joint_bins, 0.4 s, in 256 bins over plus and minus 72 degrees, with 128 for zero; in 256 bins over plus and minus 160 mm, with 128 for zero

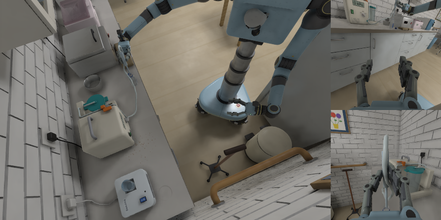R joints -5 68 54 2 70 -115, 469 -639 1044, 85 51 13, 51 -86 4, 17. L joints 7 -2 81 78 -81 94, 433 2 812, 13 -98 -17, -98 -16 12, 68. Torso joints 445. Camera 983 -82 1762, -37 -26 -89, -39 92 -10

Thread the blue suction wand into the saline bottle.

131 125 125 123 130 129 1 128 128 128 128 128 128 166 128
